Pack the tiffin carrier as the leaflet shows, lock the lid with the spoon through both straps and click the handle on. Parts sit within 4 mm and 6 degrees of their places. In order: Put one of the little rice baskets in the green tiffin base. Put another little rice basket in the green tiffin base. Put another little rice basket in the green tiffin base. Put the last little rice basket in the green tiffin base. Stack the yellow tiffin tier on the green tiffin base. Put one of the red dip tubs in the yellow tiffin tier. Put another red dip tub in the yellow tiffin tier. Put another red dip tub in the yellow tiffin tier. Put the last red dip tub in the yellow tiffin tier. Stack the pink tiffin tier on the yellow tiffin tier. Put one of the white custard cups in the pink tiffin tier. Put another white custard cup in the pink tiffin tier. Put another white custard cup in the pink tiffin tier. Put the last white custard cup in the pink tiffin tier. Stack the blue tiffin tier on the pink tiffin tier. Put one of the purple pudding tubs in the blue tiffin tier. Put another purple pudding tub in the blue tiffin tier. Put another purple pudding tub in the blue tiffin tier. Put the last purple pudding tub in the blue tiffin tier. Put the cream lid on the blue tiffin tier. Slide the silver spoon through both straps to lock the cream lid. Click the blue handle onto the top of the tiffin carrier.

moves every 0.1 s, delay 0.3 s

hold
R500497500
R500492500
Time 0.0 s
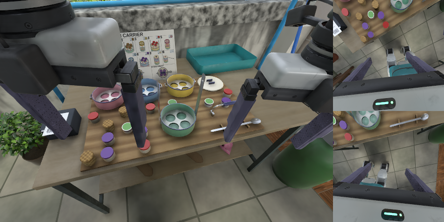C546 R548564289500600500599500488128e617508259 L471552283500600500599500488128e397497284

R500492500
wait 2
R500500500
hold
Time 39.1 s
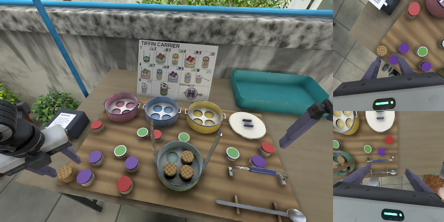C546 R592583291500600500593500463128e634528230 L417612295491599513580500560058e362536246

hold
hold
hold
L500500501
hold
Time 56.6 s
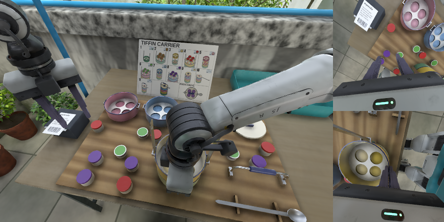C546 R507611283499600500484500401004e577519290 L429583319500600500582500558055e372528271

hold
R501488500
R501474499
R503464498
R507460494
R520465485
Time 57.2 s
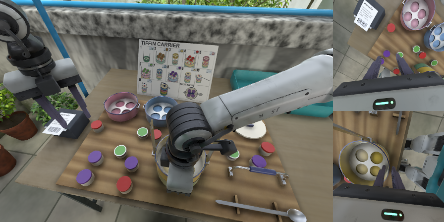C546 R507610283499600500484500401023e578518289 L429583319500600500582500557055e372528271

R533476478500499500510
R543491483499498500500e543495477
R549503492499498499519
R550510505499498499500
R550513515499498499529
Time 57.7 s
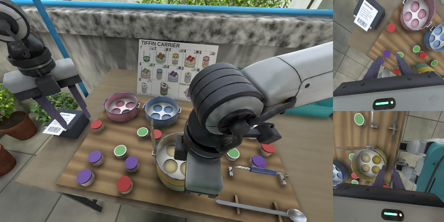C546 R513592278499600501485501401023e589508282 L429583319500600500582500557055e372528271

R549513521500497499500
R547513524500497499509
R546514527500498499500
R545514528500498499500e520513474
R545514529500497499500e515510478
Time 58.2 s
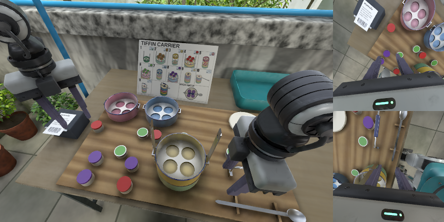C546 R542596281499600500489500401052e615516265 L429584319500600500582500557055e372528271

R544514531
R543514531500498499500
R542515530501497499500 L500500500
R542516530501497499500
R542517530
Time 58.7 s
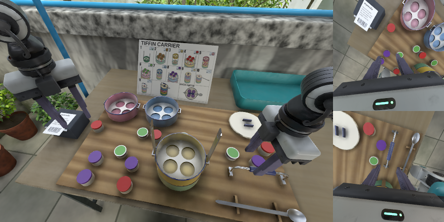C546 R566604296499600500494500400061e626524252 L429583319500600500582500557055e372528271

R542519530500499499500
R539520528501499499500e497504507
R529520521
R518518514
R509512507
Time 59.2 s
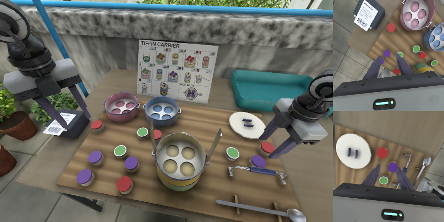C546 R590613312499600499498499400061e628529250 L429583319500600500582500557055e372528271

hold
hold
hold
hold
hold
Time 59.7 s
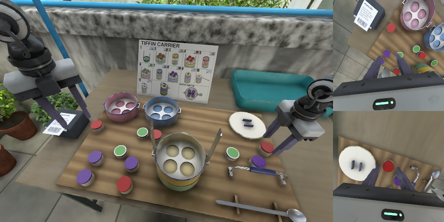C546 R599620319500600500498500400061e627531252 L429583319500600500582500557055e372528271

R500508500
R500517501500499500500
R500520501
R500517500
R500510500
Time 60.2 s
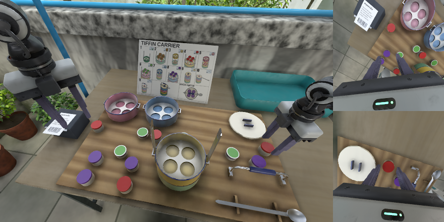C546 R599623319500600500499500400061e627532253 L429583319500600500582500557055e372528271

hold
hold
R500499500500500500482
hold
R500500500
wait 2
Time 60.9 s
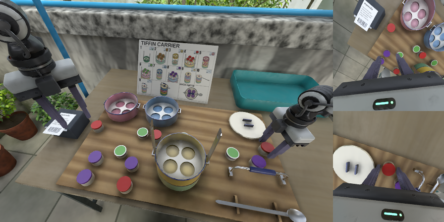C546 R599629319500600500499500400061e626534254 L429583319500600500582500557055e372528271

hold
hold
R500500500500500500496
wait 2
R500488500
R497477500
R486470502
R475470504
